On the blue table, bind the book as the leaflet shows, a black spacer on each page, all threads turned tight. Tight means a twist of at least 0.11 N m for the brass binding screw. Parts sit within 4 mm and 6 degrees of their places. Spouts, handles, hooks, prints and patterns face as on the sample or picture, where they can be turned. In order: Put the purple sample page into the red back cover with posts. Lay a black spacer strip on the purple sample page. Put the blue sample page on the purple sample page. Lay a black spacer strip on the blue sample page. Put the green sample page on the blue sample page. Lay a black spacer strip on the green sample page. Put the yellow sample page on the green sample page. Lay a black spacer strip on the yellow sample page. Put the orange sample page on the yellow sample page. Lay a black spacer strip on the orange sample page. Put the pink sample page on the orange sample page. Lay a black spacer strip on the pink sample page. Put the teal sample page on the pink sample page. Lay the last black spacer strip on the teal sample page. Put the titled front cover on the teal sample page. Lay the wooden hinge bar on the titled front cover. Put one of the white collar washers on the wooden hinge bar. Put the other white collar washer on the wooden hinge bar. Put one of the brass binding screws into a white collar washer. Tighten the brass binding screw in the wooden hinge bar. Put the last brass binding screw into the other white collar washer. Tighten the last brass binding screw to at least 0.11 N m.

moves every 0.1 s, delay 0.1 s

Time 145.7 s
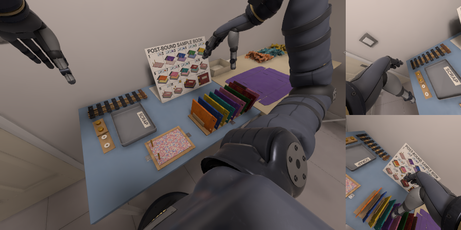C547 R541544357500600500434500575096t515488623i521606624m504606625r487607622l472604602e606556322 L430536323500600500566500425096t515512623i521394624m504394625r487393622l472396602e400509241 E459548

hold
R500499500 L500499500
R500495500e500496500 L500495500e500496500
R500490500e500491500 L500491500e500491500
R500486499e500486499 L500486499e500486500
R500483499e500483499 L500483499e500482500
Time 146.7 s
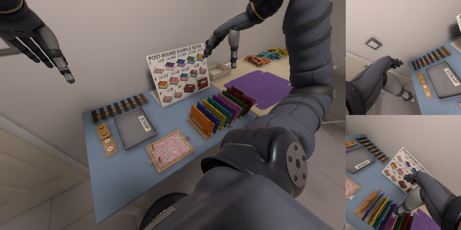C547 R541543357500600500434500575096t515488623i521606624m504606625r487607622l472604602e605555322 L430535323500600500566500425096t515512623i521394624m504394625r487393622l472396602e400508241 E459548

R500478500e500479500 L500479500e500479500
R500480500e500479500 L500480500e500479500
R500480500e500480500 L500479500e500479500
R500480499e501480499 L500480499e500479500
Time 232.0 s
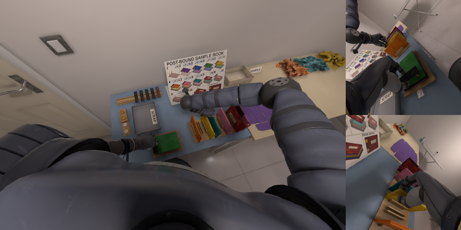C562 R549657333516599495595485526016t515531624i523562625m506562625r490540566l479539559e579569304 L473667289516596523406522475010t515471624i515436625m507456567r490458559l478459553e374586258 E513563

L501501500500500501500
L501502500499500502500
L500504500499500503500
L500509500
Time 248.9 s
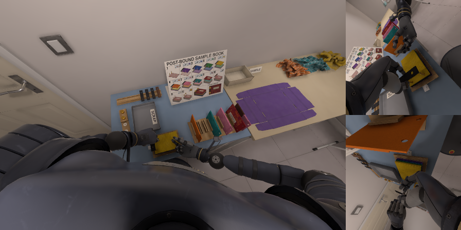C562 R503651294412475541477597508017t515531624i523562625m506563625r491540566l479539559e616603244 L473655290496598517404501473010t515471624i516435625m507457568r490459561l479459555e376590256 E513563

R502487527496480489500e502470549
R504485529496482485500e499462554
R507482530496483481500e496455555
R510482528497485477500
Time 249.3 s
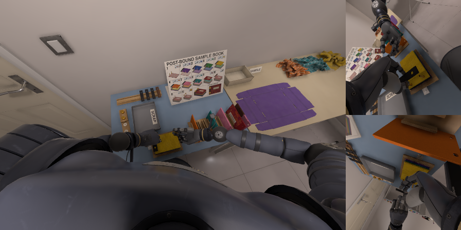C562 R504647304401492513491600497017t515531624i523562625m506563625r491540566l479539559e617590265 L475656289496598517404501473010t515471624i516435625m507457568r490459561l479459555e378593255 E513563

R511483525498487475500
R512485522500490474500
R513487520501491473500
R513489517501493473500e478460532
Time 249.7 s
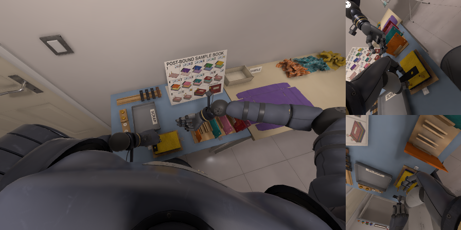C562 R509641314404528494528596495017t515531624i523562625m506563625r491540566l479539559e613571284 L475656289496599517404501473010t515471624i516435625m507457568r490459561l479460555e378592255 E513563

R514492514502494472500
R514494512503494472500 L500500500
R515495511503494473500
R515496510503495473500
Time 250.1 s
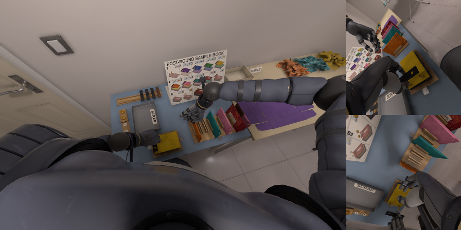C562 R516639321424564487564577503017t515531624i523562625m506563625r491540566l479539559e603555296 L475656289496599517404501473010t515471624i516435625m507457568r490459561l479459555e378592255 E513563

R514497509504495473500
R513499508504495473500e465489517
R512501506504495472500e466501515
R510503505504494472500e466514512
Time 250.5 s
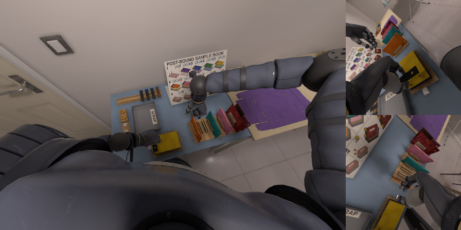C562 R524638325456589487589545512017t515531624i523562625m506563625r491540566l479539559e589547304 L475656289496599517404501473010t515471624i516435625m507457568r490459561l479459555e378593255 E513563

R508505504504494473500e466520510
R505509503504494474500e461519509
R502514501504494475500e458520507
R499517500504495479500e464527503
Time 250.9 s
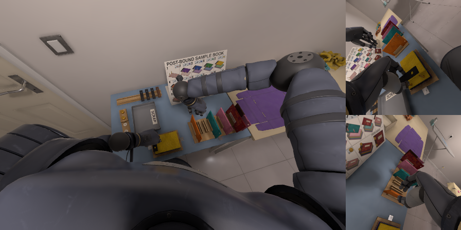C562 R530641327496600491597506522017t515531624i523562625m506563625r491540566l479539559e574553308 L475656289496599517404501473010t515471624i516435625m507457568r490459561l479459555e378592255 E513563

R498518500503497484500e474529499
R499513499502498491500e485520498
hold
hold
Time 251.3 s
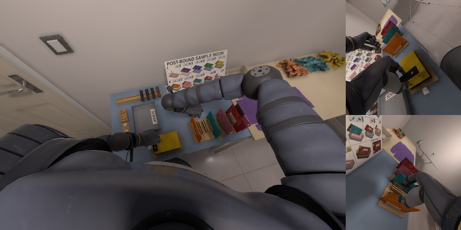C562 R530647328520598496595481527017t515531624i523562625m506563625r491540566l479539559e562563308 L475656289496599517404501473010t515471624i516435625m507457568r490459561l479459555e378592255 E513563

hold
R501506500e503510498 L497506499501500496500
R501513500e506519495 L495513499502500492500
R501516499e507524493 L495517499503500490500
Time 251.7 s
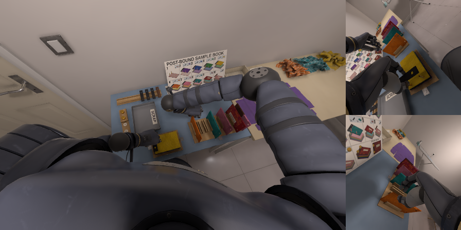C562 R530648328521598497594481527017t515531624i523562625m506563625r491540566l479539559e562565308 L475657289498598517404503473010t515471624i516435625m507457568r490459561l479459555e377591255 E513563

R501516499e504523493 L496516499503500490500
R501516499e502522493 L497514499502500491500
R500514500e503521492 L498511499502500493500
R500509500 L499508500501500496500
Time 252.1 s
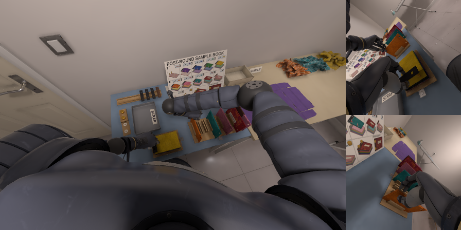C562 R531655328521598496594481527017t515531624i523562625m506563625r491540566l479539559e564575305 L473664289512597521405518474010t515471624i516435625m507457568r490459561l479460555e375588251 E513563

L500506499
L501503500
L501502500
L501501500
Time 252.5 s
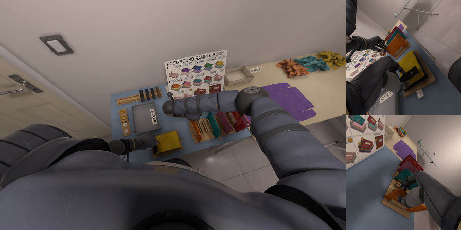C562 R531657327520598496594481527017t515531624i523562625m506563625r491540566l479539559e564578304 L473666289516596522406521474010t515471624i516435625m507457568r490459561l479459555e376589249 E513563

L502501500
L501502500500500502500
L500503500499500503500
L500507500500500501500
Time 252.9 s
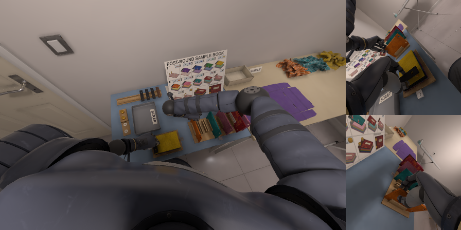C562 R531657327520598497594481527017t515531624i523562625m506563625r491540566l479539559e564578304 L474667289515597522406520474010t515471624i516435625m507457568r490459561l479460555e376590249 E513563

L500511500
L500513499500500498500
L500511500500500498500
L500507500
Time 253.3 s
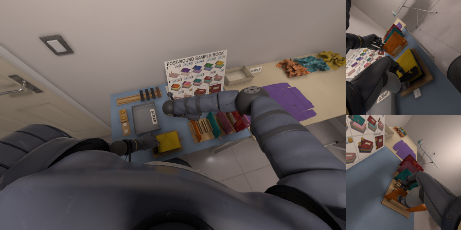C562 R531657327520598497594481527017t515531624i523562625m506563625r491540566l479539559e564578304 L474671289515597522406520474010t515471624i516435625m507457568r490459561l479459555e378592249 E513563

hold
L499501500500500500500
hold
hold
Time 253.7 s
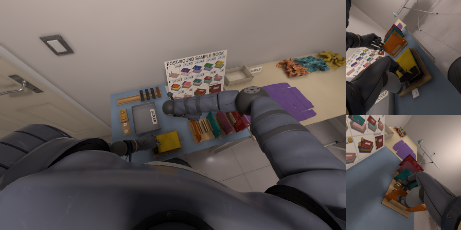C562 R531657328520598497594481527017t515531624i523562625m506563625r491540566l479539559e564578304 L474673289516596522406522474010t515471624i515435625m507457568r490459561l479460555e378593249 E513563

hold
Lt500499500i500501500
Lt500501500i500499500
Lt500502500i500498500
Lt500503500i500496500
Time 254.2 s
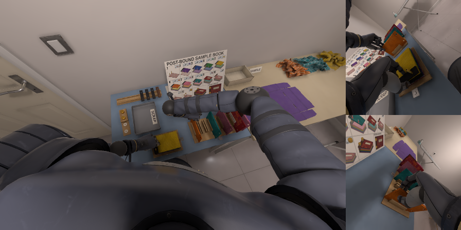C562 R531657328520598497594481527017t515531624i523562625m506563625r491540566l479539559e564578304 L474673289516596522406522474011t515472624i515435625m507457568r490459561l479459555e378592249 E513563

Lt500504500i500495500
hold
Li500497500
L501498500
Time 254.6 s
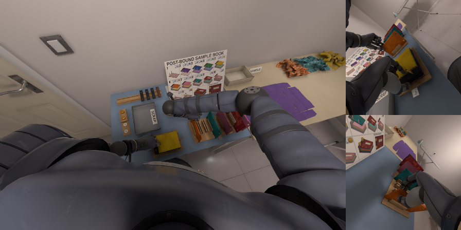C562 R531657327520598497594481527017t515531624i523562625m506563625r491540566l479539559e564578304 L474673289516596522406521474017t515476624i515431625m507457568r490459561l479460555e378592249 E513563

L501488500
L500477501t500501500m500500502r500500502l500500501
L498473509m500500504l500500502
L496477519500499502500m500500505r500500502
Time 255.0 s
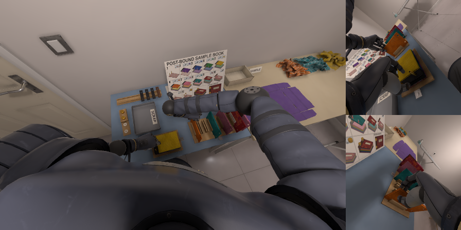C562 R531657327520598497594481527017t515531624i523562625m506563625r491540566l479539559e564578304 L474668289516596522406521474018t515476624i515429625m507457568r490459561l479460555e376590249 E513563

L494486531498497508500r500500502l500500502
R500500501 L492494540495494513500m500500502r500500502
L490498548495494514500
L488501552495495513500m500500501r500501501l500501501
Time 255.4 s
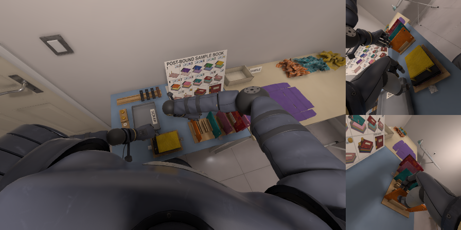C562 R531657328520598497594481527017t515531624i523562625m506563625r491540566l479539559e565578304 L471661301505598519406511469019t515477624i516429625m507457573r490459564l478460558e375588261 E513563

L486502554496496511500r500501501
L485502554497497509500
L484503554498498507500r500500501l501500501
L484504554499499505500
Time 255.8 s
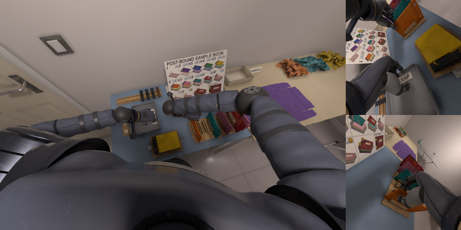C562 R531657328520598497594481527017t515531624i523562625m506563625r491540566l479539559e564578304 L463662327486598512408491463019t515477624i516429625m507457574r490460565l478461559e381590278 E513563

L483504553499499504500l501500501
L482504553500500503500
L482505552
L480506552500501500500
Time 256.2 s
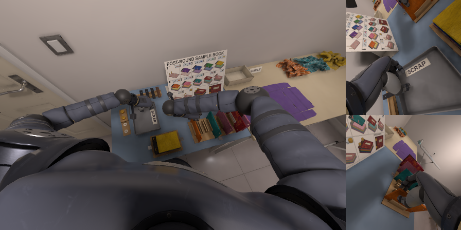C562 R531657328520598497594481527017t515531624i523562625m506563625r491540566l479539559e564578304 L456664347481598510409486462019t515477624i516429625m507457574r490460566l479461560e385591286 E513563

L479507552501502499500
L479507551502503497500
L478509548503505494500
L478511545503507492500
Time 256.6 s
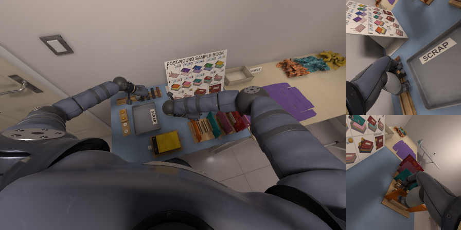C562 R531657328520598497594481527017t515531624i523562625m506563625r491540566l479539559e564578304 L448667369483598511407488465019t515477624i516429625m507457574r490460566l479461560e392592294 E513563

L483512533503506492500
L489511520503504494500
L494507508
hold
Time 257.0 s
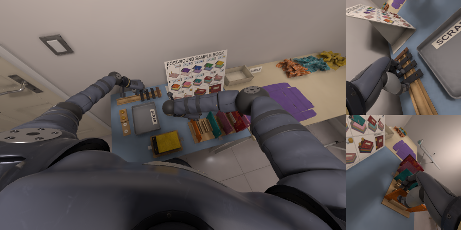C562 R531657327520598496594481527017t515531624i523562625m506563625r491540566l479539559e564578304 L441672384495599516404500472019t515477624i516429625m507457574r490460566l479461560e401597301 E513563

hold
hold
hold
hold
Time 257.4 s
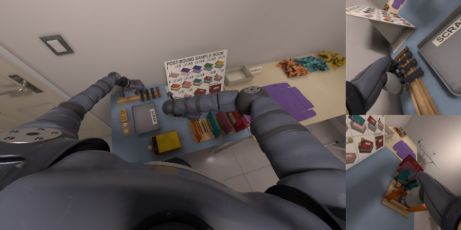C562 R531657328520598497594481527017t515531624i523562625m506563625r491540566l479539559e564578304 L440672384495598517404500472019t515477624i516429625m507457574r490460566l479461560e402597301 E513563

Rt500505500i500496500m500495500 L501505499t501499500
L501509498t501494499i500504499m500500498r500500498l500500498
Rt500505500i500496500m500495500 L501511498t501499500i500499500m500499500r500501500l500501500
Rt500505500i500496500m500495500 L501510499t500496499i500503500m500500499r500500499l500500499
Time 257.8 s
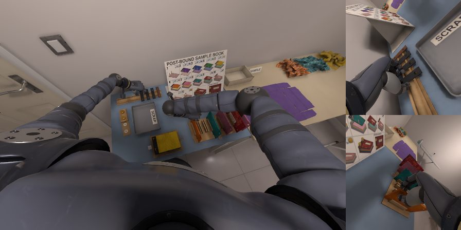C562 R531657328520598497594481527009t515535624i523559625m506558625r491540566l479539559e564578304 L440675384495599517404500472015t515474624i516431624m507457573r490460565l479461559e403598301 E513563

Rt500505500i500496500m500495500 L501510499t500502501i500500501m500500502r500500501l500500501
Rt500505500i500495500m500500499 L500509500t500499500i500501500m500500501
Rt500501499i500498500m500499499 L500506500t500496499i500503499m500500498r500500498l501500498
Rt502513495i499495498m499493497r500500499l500500499 Lt500501500i499500500m499500500r500500501l501500500
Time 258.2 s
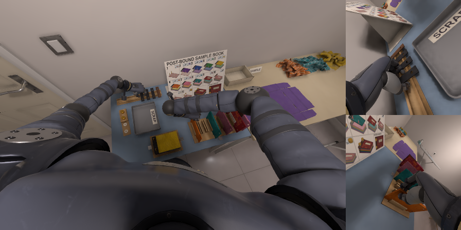C562 R531657328520598497594481527003t515538625i524556626m506557625r491540566l479539559e564578304 L441679384495599517404500472015t515474624i516431625m507457574r490460566l478461559e405600301 E513563

Rt503524489i498489495m499487494r500500497l500500498 Lr500500501
Rt504532484i497485493m499484491l501500497 Lt500499500i500500501m500500501r500500501l500500501
Rl501499496 Lt500496500i500503500m500500498r500500497l500500498
Lm500500497
